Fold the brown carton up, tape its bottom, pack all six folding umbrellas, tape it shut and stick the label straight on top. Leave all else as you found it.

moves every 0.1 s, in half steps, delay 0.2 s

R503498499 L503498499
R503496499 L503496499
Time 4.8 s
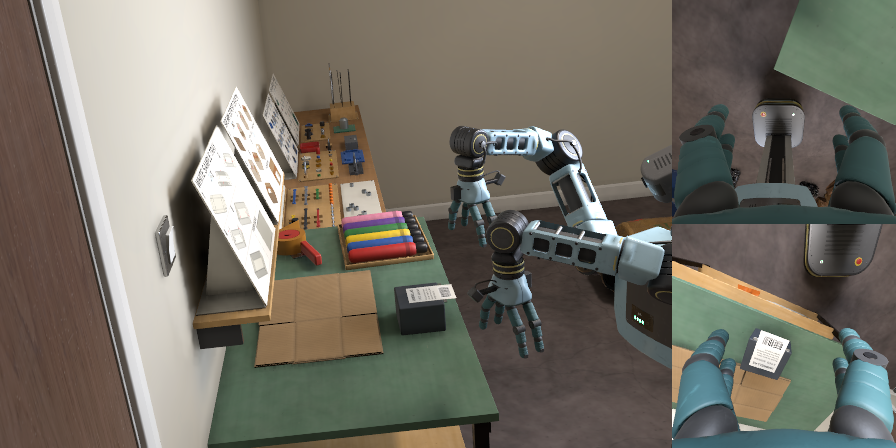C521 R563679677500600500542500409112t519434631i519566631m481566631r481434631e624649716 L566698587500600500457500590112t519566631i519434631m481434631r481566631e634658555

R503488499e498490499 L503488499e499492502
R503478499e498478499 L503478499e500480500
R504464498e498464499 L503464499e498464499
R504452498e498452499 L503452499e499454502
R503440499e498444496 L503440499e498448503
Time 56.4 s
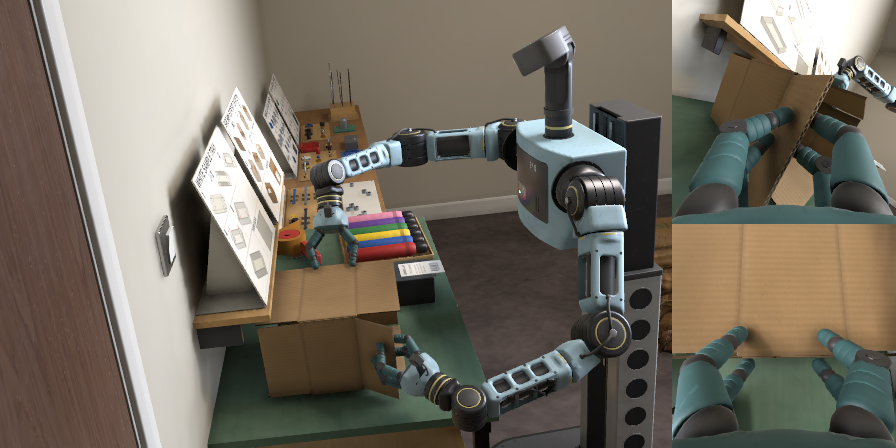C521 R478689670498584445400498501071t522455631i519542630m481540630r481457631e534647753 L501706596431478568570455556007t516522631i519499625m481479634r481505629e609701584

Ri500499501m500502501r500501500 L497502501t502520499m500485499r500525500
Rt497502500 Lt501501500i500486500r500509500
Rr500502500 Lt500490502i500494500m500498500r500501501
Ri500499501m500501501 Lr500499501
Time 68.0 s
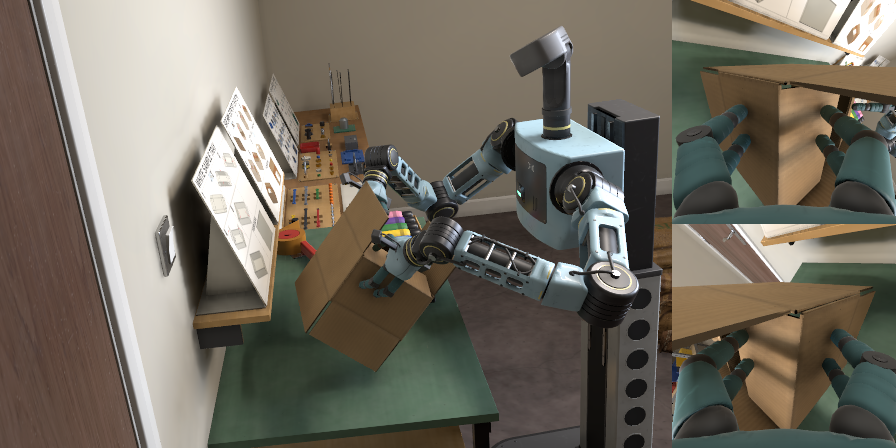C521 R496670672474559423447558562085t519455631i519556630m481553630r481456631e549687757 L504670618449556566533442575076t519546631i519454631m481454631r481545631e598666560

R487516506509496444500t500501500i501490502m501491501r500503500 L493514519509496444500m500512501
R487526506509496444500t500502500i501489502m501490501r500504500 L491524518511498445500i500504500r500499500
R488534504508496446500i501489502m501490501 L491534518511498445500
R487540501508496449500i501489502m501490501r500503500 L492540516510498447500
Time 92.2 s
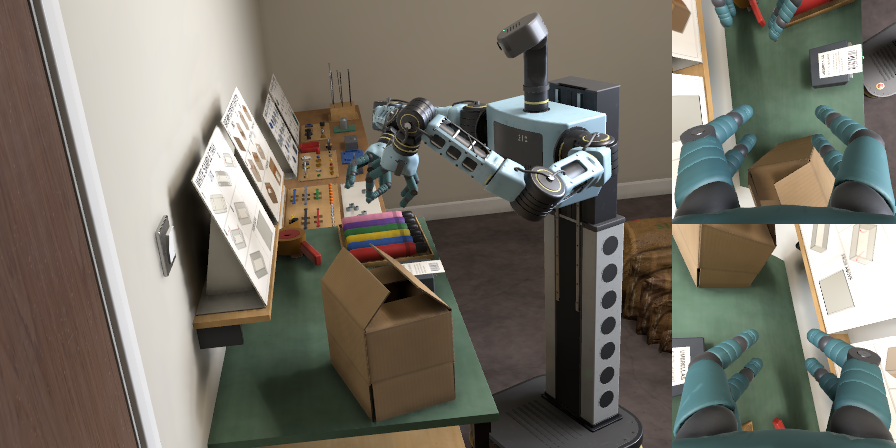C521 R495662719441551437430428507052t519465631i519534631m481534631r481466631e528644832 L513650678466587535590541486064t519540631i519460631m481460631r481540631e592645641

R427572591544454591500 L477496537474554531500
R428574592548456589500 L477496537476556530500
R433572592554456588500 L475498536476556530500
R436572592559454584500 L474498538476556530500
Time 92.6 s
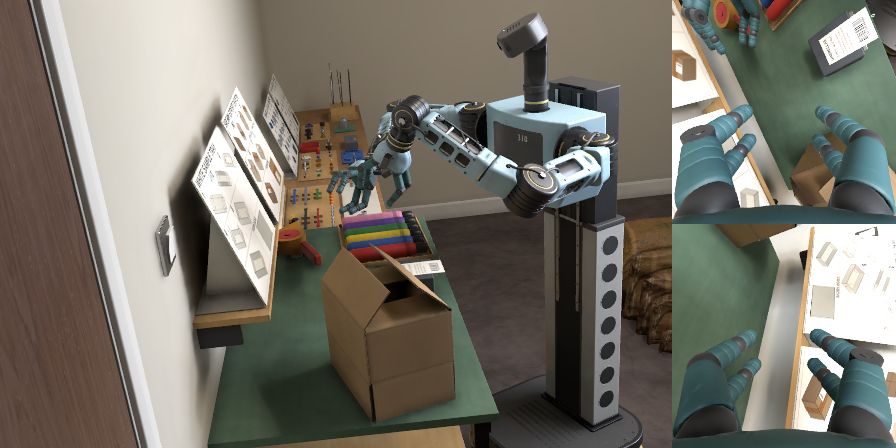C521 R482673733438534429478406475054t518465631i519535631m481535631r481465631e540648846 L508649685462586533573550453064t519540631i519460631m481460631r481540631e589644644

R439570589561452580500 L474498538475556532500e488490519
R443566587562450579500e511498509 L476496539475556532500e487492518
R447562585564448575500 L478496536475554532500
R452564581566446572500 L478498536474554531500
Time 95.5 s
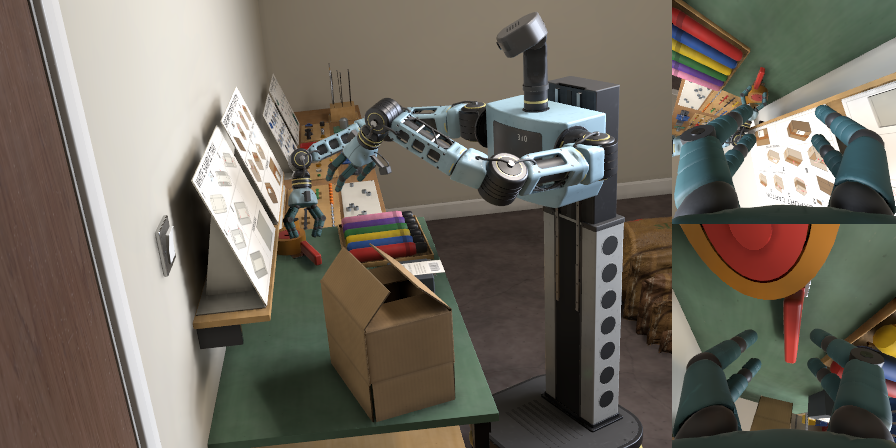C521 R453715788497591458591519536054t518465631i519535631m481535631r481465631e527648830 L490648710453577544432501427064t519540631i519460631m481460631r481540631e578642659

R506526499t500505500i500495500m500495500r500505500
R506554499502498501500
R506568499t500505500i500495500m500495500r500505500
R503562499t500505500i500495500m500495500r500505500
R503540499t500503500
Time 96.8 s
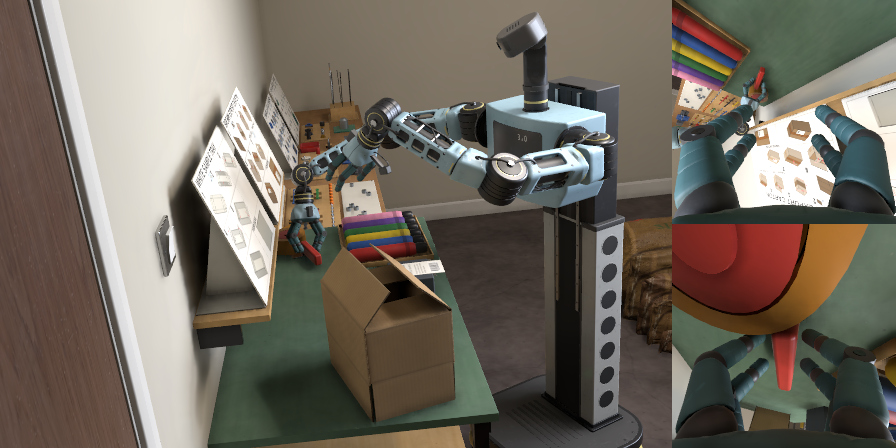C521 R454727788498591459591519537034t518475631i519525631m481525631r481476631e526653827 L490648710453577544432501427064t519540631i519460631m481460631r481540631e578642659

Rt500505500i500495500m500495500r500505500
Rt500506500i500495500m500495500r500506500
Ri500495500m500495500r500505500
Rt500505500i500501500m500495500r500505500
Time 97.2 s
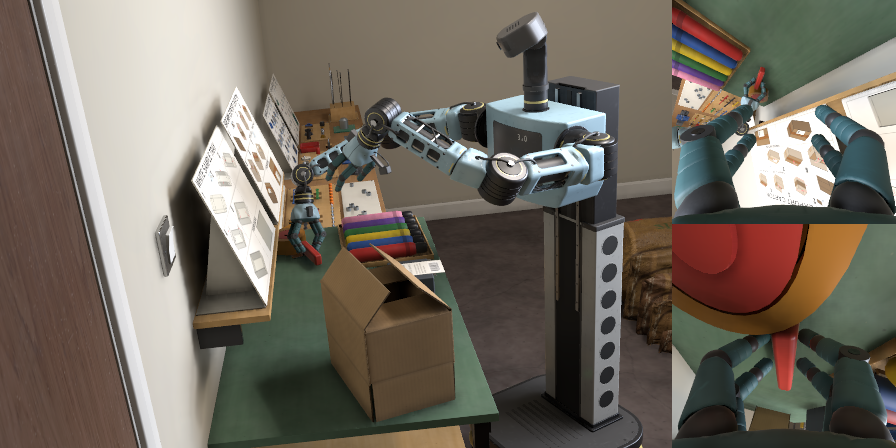C521 R454727788498591459591519537024t518481631i519521631m481520631r481481631e526653827 L490648710453577544432501427064t519540631i519460631m481460631r481540631e578642659

Rt500505500i500501500m500495500r500500499
Rt500505500m500500499
Rt500501499i500497499m500498499r500504499
Rt500508496i500484495m500485494r500517494
Rt500516492i500472488m500472487r500528487
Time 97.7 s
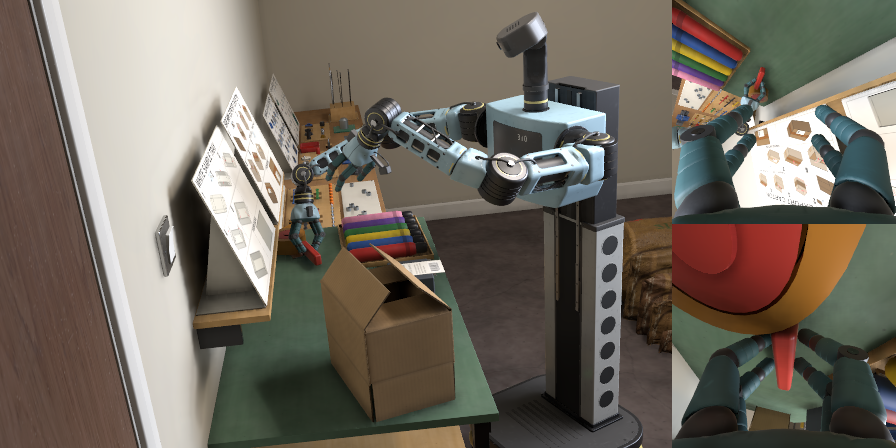C521 R453727788498591459591519537020t518485632i519522631m481519631r481482631e526653827 L490648710453577544432501427064t519540631i519460631m481460631r481540631e578642659

Rt500521489i500466482m500466481r500534481
Ri500467483m500467482
Ri500468484
hold
Rm500468482
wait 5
R504488500
R507472500
R514450500499502502500
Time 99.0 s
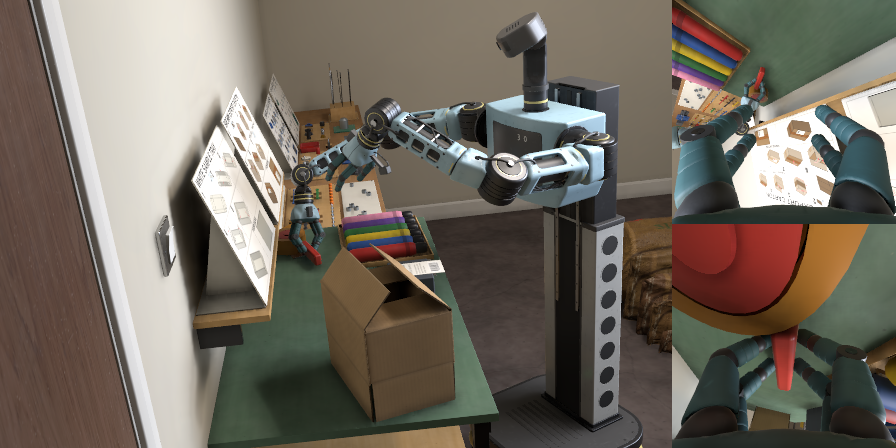C521 R454727788498591459591519537016t518487630i519519631m481516631r481484631e526653827 L490648710454577544432501427064t519540631i519460631m481460631r481540631e578642659

R524428499496504500500
R537410497486514500500
R545394495469530500500
R546384498455544500500
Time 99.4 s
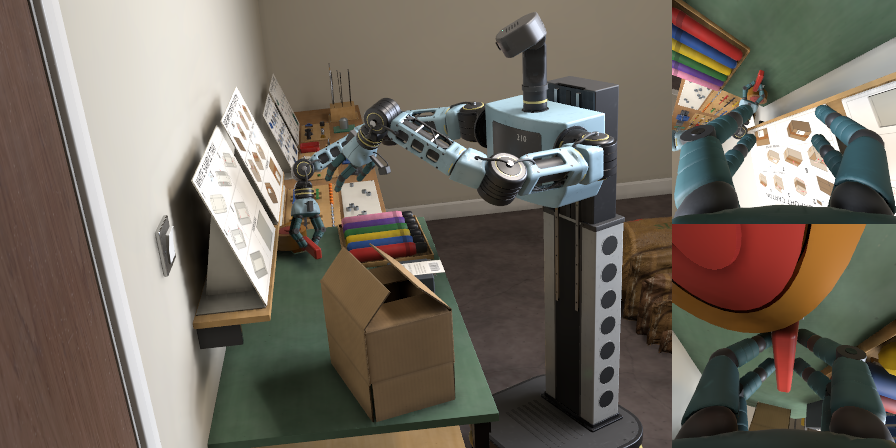C521 R456720787498590457591519536016t518487630i519519631m481516631r481484631e530649834 L490648710454577544432501427064t519540631i519460631m481460631r481540631e579642659

R544380501444550498500
R536376506442552499500
R530376509440552498500
R522376514442552499500
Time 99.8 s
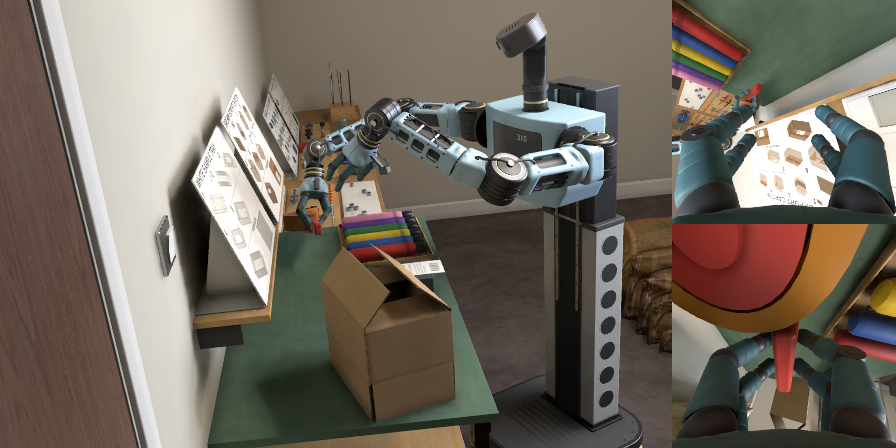C521 R462702787485577438597524508016t518487630i519519631m481516631r481484631e543646849 L490648710454577544432501427064t519540631i519460631m481460631r481540631e578642659

R515376517442552499500
R508378521442554499500
R501380524440554498500e571508530 Le498502503
R495382527440554498500i500467482r500532482
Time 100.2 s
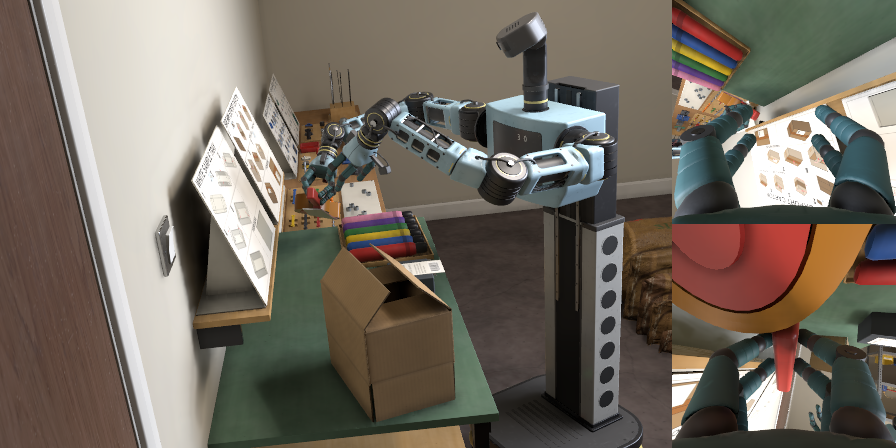C521 R465682789465554424594520471016t518487630i519519631m481516631r481484631e558646858 L490648710454577544432501427064t519540631i519460631m481460631r481540631e578642659

R489384529442552499500
R485388528442552499500
R480392528442552499500
R476398527442552499500
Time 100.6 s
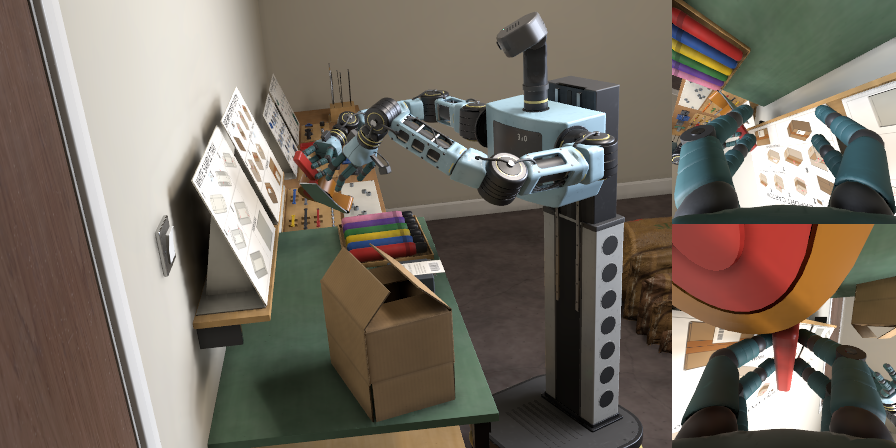C521 R462663793441528424580503440016t518487630i519519631m481516631r481484631e568647862 L490648710454577544432501427064t519540631i519460631m481460631r481540631e578642659

R473404528442552499500
R470410526442554499500
R466414524442554499500
R465422518442554499500
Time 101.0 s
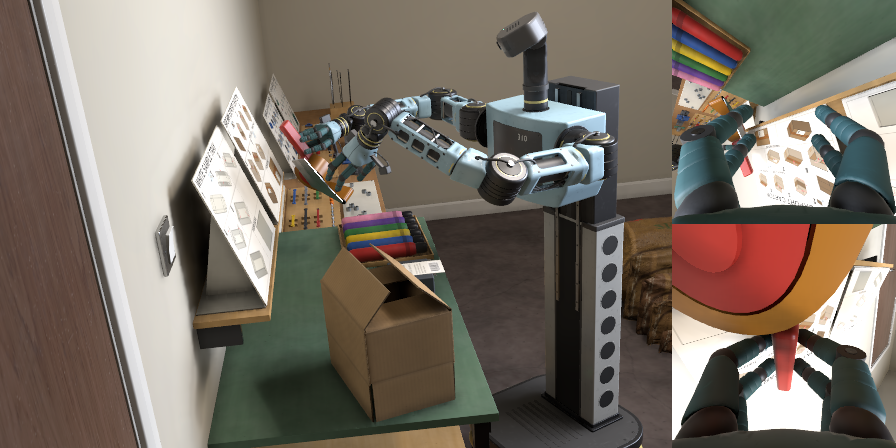C521 R457646798421505440558479422016t518487630i519519631m481516631r481484631e571644863 L490648710454577544432501427064t519540631i519460631m481460631r481540631e578642659

R460432515442552499500
R459444512442554499500
R456454510443554497500
R465468507453546496500
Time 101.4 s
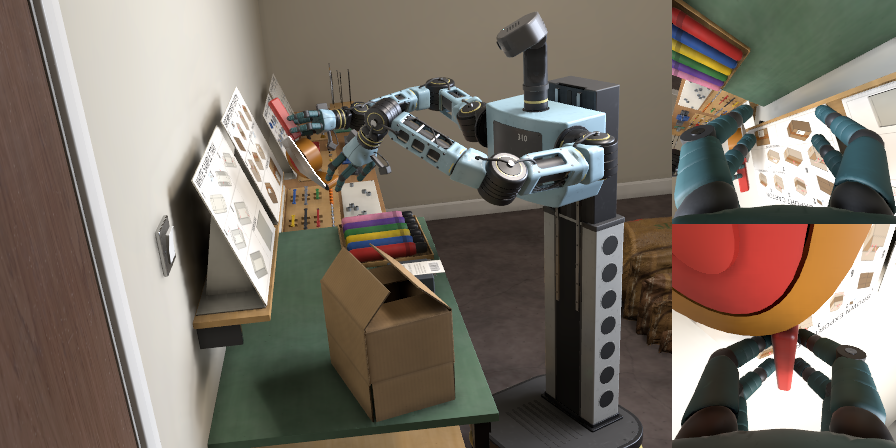C521 R450633802406490467534451420016t518487630i519519631m481516631r481484631e566636861 L490648709453577544432501427064t519540631i519460631m481460631r481540631e578642659

R480482502469528497500
hold
hold
hold
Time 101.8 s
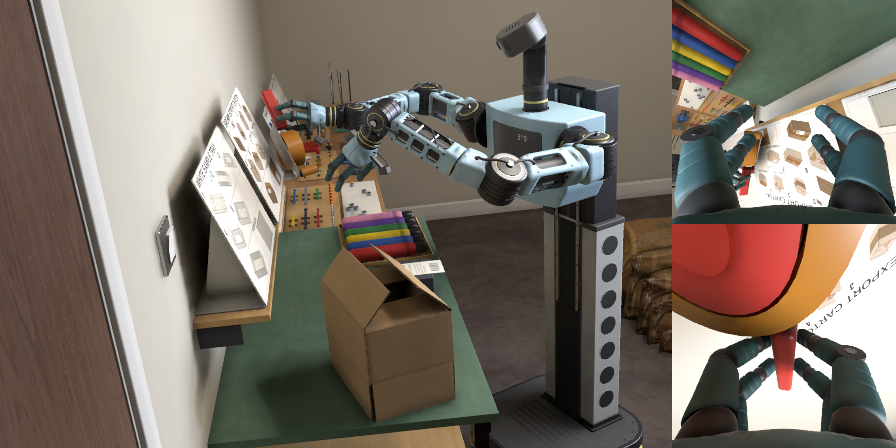C521 R444628804401486492515432428016t518486630i519518631m481516631r481484631e557640858 L490648709454577544432501427064t519540631i519460631m481460631r481540631e578642659

hold
R503496499
B501504500
R503496499498500499500 B503511499
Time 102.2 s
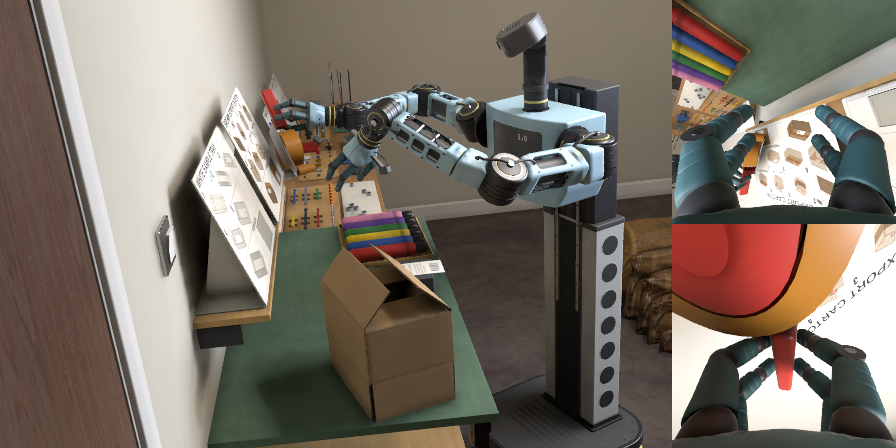C521 R444628804401486493515431429016t518486630i519518631m481516631r481484631e557640857 L490648710453577544432501427064t519540631i519460631m481460631r481540631e578642659

B505519497
Rt500520491i500469484r500532483 B507527496
B508535495
B510543494
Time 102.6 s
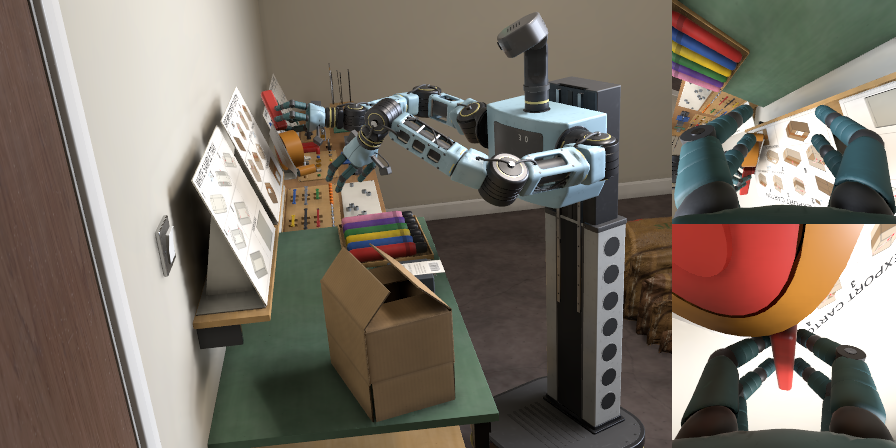C521 R445628800401486494514431429016t518486630i519518631m481516631r481484631e559640851 L491648705454577544431501427064t519540631i519460631m481460631r481540631e579642652

B512549494
B514554493
B515559492
R504496498 B516564491
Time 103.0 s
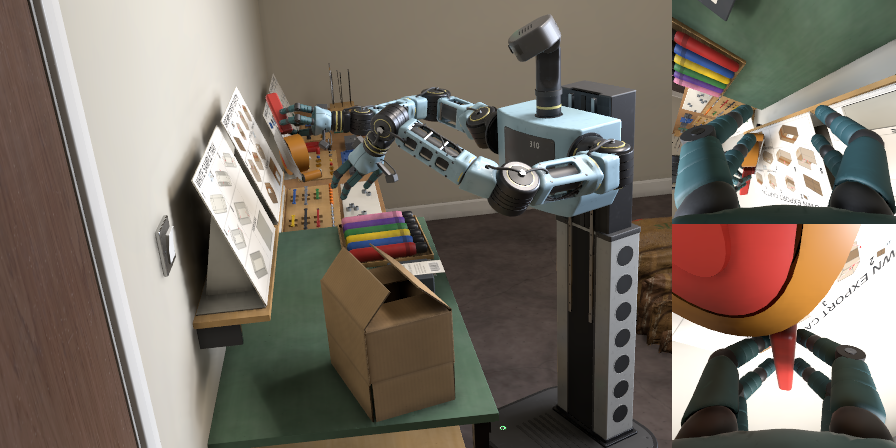C521 R451628785401486495513431429016t518486630i519518631m481516631r481484631e565640832 L494648689454577545430501429064t519540631i519460631m481460631r481540631e582642634

B517567491
B517570491
B518572491
B518572490
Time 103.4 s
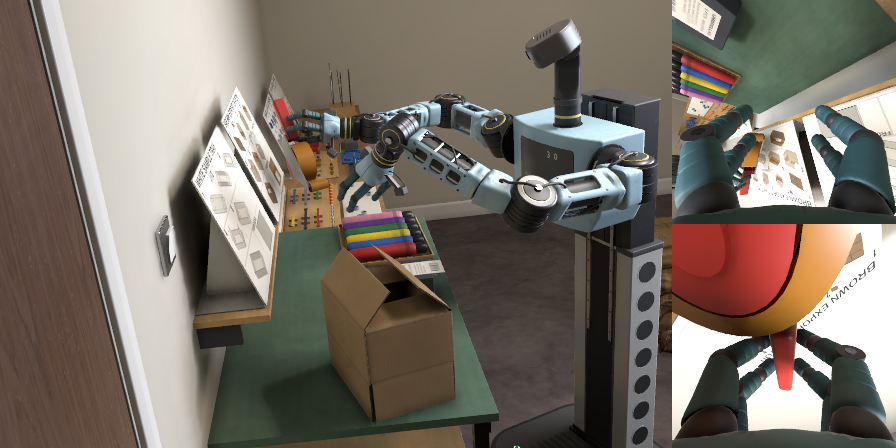C521 R458628759401486498511431428016t518486630i519518631m481516631r481484631e574640806 L499648662456577547428501431064t519540631i519460631m481460631r481540631e585642607

B518571490
B518570490
L504498500 B517569491
B516566491
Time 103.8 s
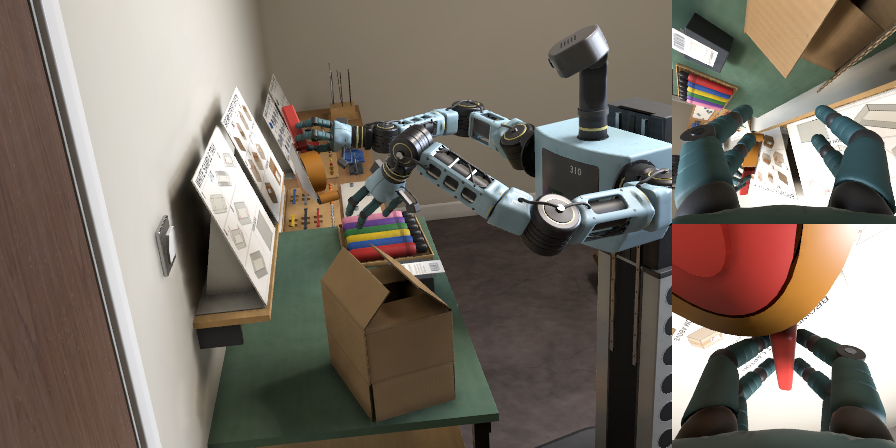C521 R464628736401486501509431428016t518486630i519518631m481516631r481484631e582640778 L503648639457577548426501432064t519540631i519460631m481460631r481540631e588642579

B515561492
B515556493
B513551493
B511545494
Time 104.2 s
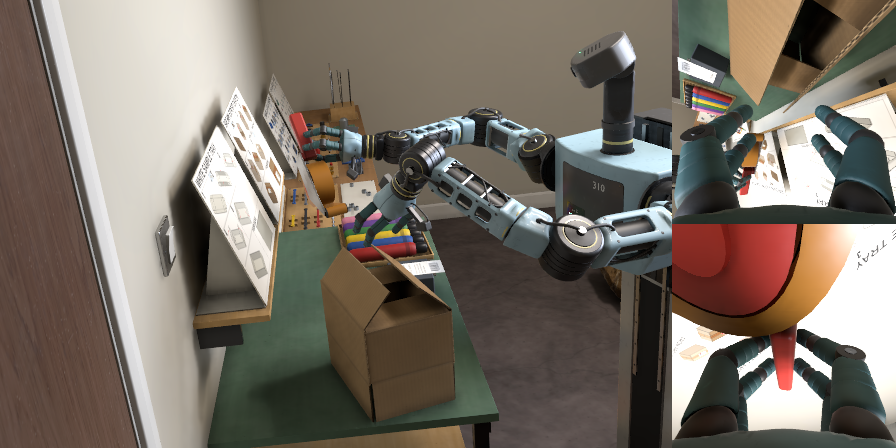C521 R471628711401486503507431428016t518486630i519518631m481516631r481484631e589640753 L507648612458577549424501434064t519540631i519460631m481460631r481540631e589642554

B509538495
B508531496
B506523497
B503514498
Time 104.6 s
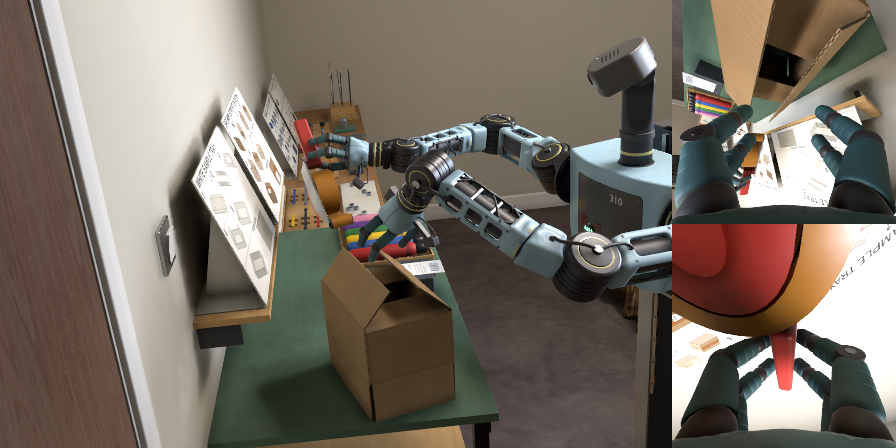C521 R473628698401486505506431428016t518486630i519518631m481516631r481484631e592640737 L508648599459577550424501436064t519540631i519460631m481460631r481540631e590642538

B501506499
hold
hold
hold
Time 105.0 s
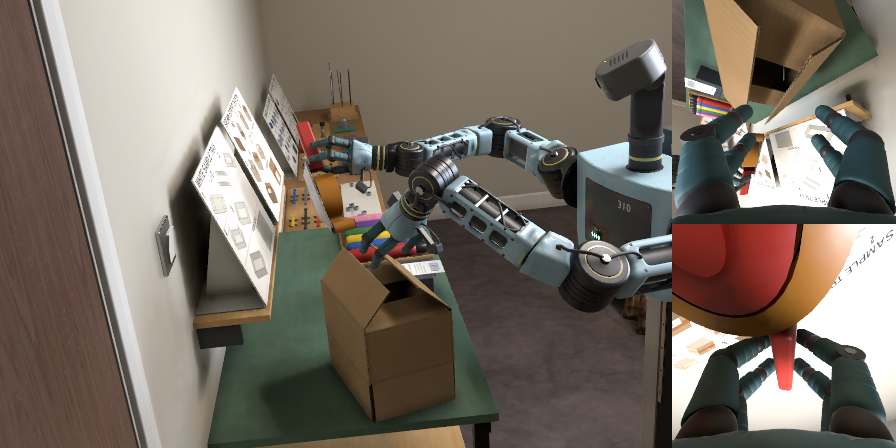C521 R474628694401486505506431428016t518486630i519518631m481516631r481484631e593640733 L508648594459577550423501436064t519540631i519460631m481460631r481540631e590642534

hold
hold
hold
hold
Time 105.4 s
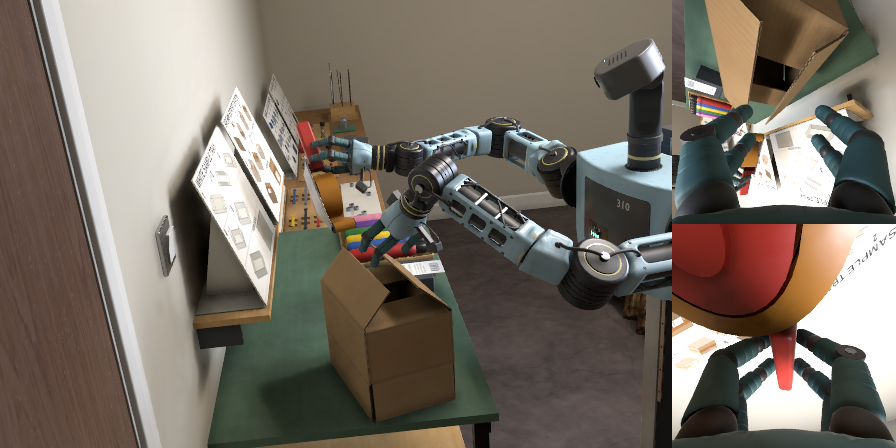C521 R474628694401486505506431428016t518486630i519518631m481516631r481484631e593640733 L508648594459577550423501436064t519540631i519460631m481460631r481540631e590642534

hold
hold
hold
R504528500492500497500 L512530503
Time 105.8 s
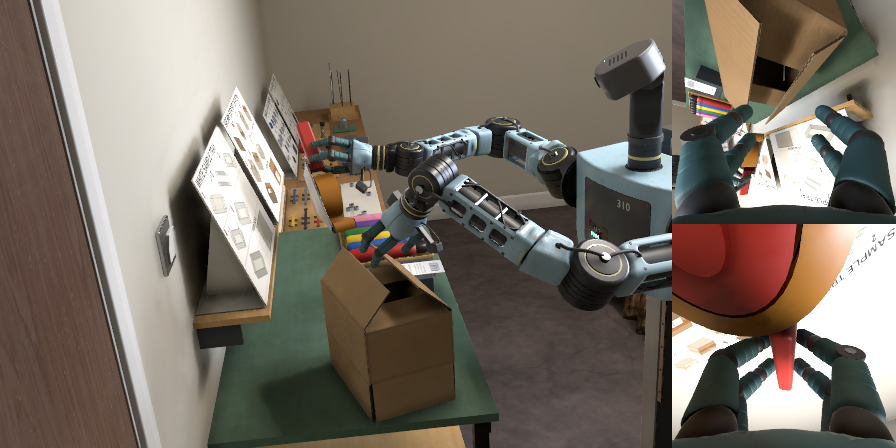C521 R474628694401486505506431428016t518486630i519518631m481516631r481484631e593640733 L508648595459577550423501436064t519540631i519460631m481460631r481540631e590642534

R504560505486498496500 L518562509
R504586509482498496500 L520582510499500502500
R504594509480498494500 L516582508
R504596509480498494500 L511574505
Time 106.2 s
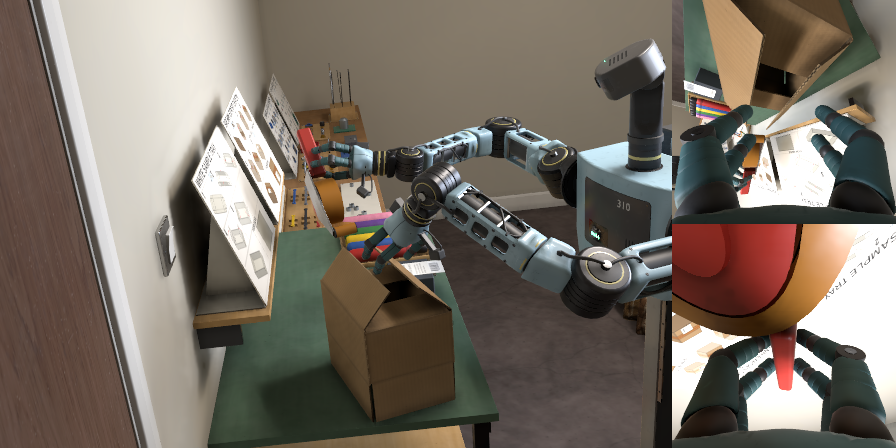C521 R474638695401488505505426433016t518486630i519518631m481516631r481484631e594640733 L510658596459577549423500436064t519540631i519460631m481460631r481540631e591648532

R505596510478500493500 L509568501
R505596510477500495500 L506562499
R504596509477498495500 L504558498
R504596509478498493500 L503550499
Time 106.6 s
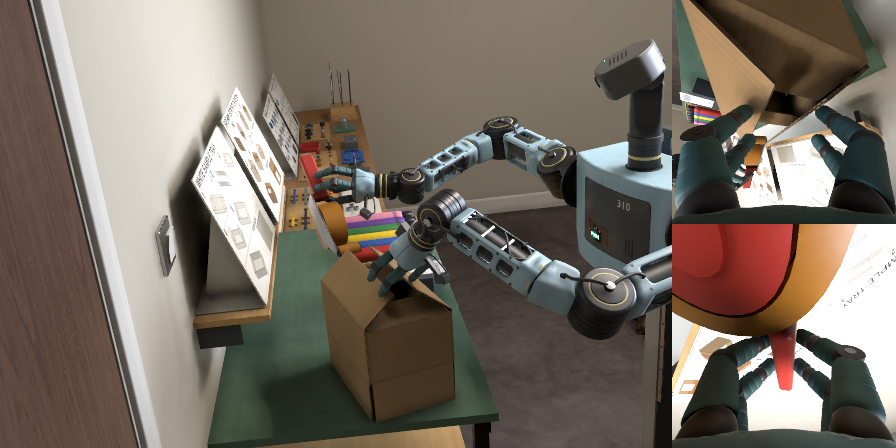C521 R474652697401491506503420441016t518486630i519518631m481516631r481484631e593641733 L511667596458577549423500436065t518540631i519460631m481460631r481540631e593655529

R504596509478498493500 L501542498
R504596509478498493500 L501538498
R503592507480498494500 L502536497
R507566493 Lt501500500
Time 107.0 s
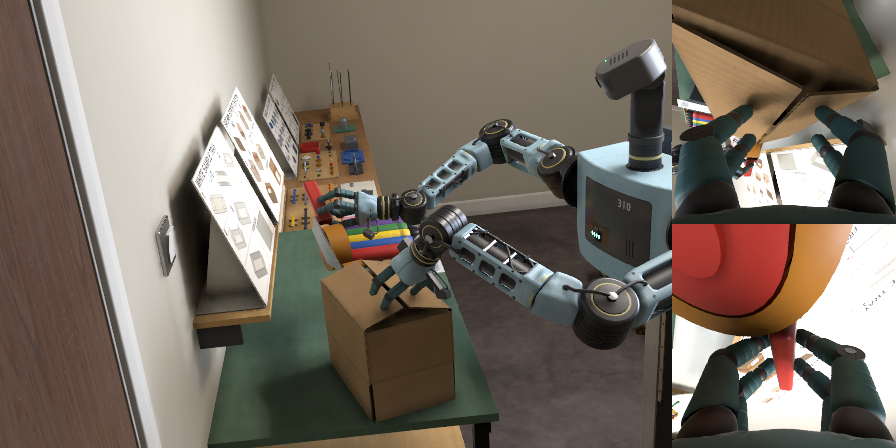C521 R475668699400495505502413451016t518486631i519518631m481516631r481484631e591643733 L511674596458576549423500436063t518540631i519460631m481460631r481540631e593658529

R511534474492500497500 L501518498
R515508460 Lt501501500
R516498456 Lt501502500i500498501
R513496468
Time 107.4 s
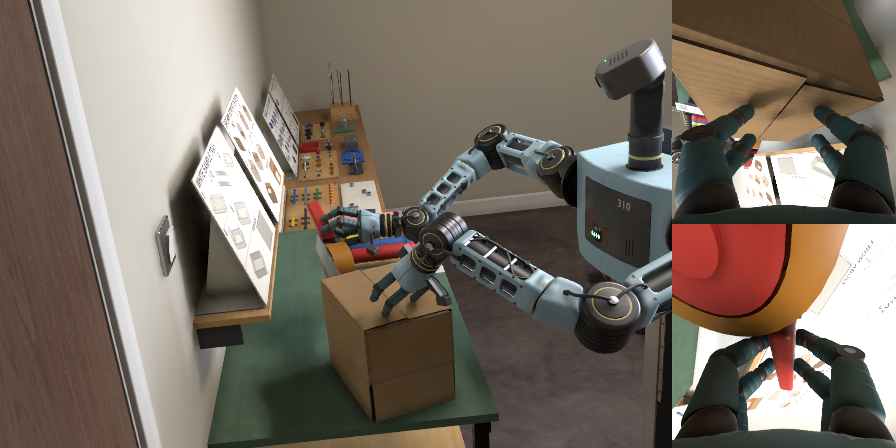C521 R476677696400497505501410455016t518485631i519517631m481516631r481484631e588646732 L511676596458577549423500436061t518539631i519461631m481460631r481540631e594660529

hold
Rt501523489i500474486 L501508498i500497501
R504496490 Lt500502500i500496501
Li500496500
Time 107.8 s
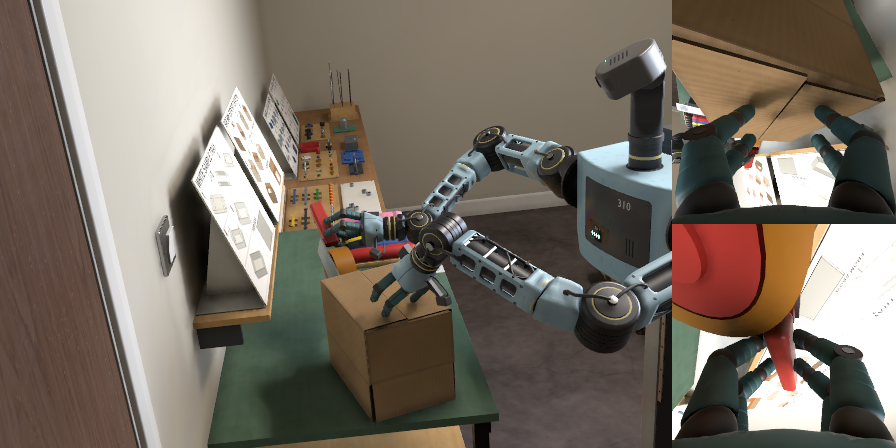C521 R477677693400496506501411455016t517483631i519515630m481516630r481484631e588646731 L511676597459577549423500436061t519539631i519462631m481460631r481540631e594660529

Li500495500
R501496494490498496500
R499492497484498495500
R498488499476498492500 Lt501503501i500494501
R499486502473500490500i499476487m499468482r499532482
R499484502471500489500t502525488i499477488m499468482r499532482
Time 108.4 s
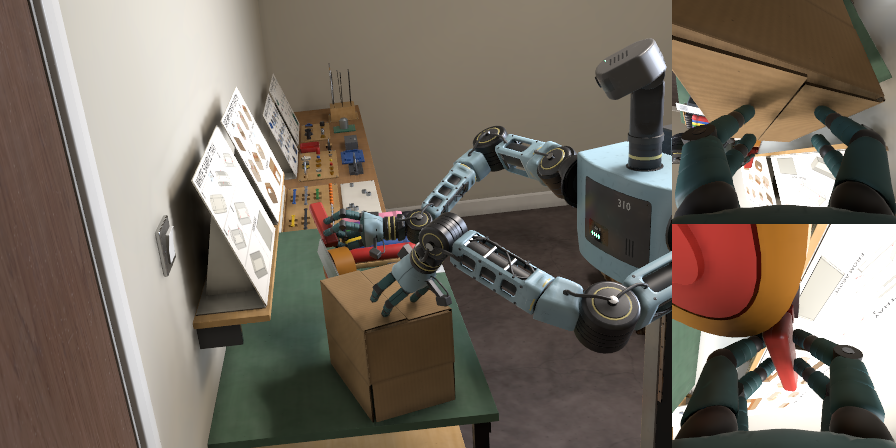C521 R477677694400498506499409459016t517482632i519514630m481516630r481484631e588646731 L511676596459577549423500436061t518539631i519462631m481460631r481540631e594660529

R500476500475500491500 Li500493500
R502462497483498494500 Li500492500
R504446498494498499500
R506430494508498503500 Lt500502500i500492500
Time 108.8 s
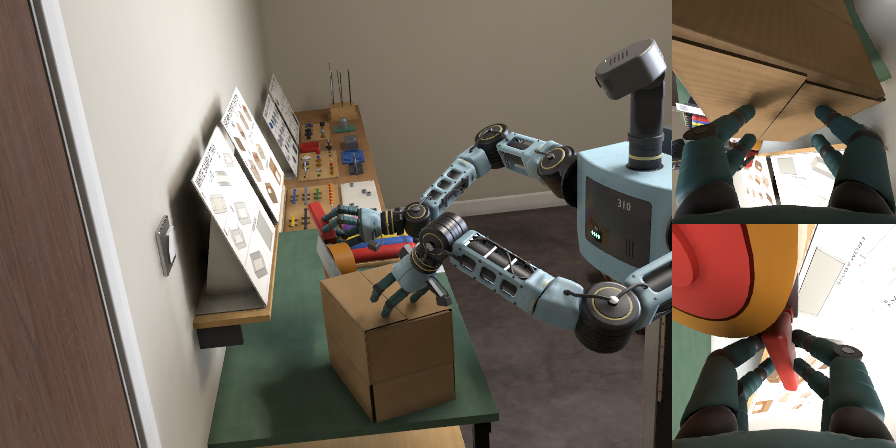C521 R476675695400503506495405469016t518482632i519514630m481516630r481484631e590644732 L511676596459577549423500436063t519541631i519462631m481460631r481540631e594660528

R507418488521498508500
R510412480532498513500
R512412477540500515500 Lt500501500
R515416469543500518500 Li500493500
